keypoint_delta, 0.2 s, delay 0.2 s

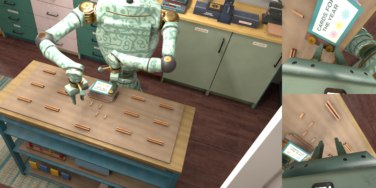R -239 1027 919, -1 100 0, -74 -1 -68, 37. L -57 1084 1110, 0 100 0, 3 0 100, 37. Base. Camera 1166, 7 72 69, 100 -10 0

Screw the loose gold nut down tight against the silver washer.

R500500500 L500499499458501483544501519 B500500500
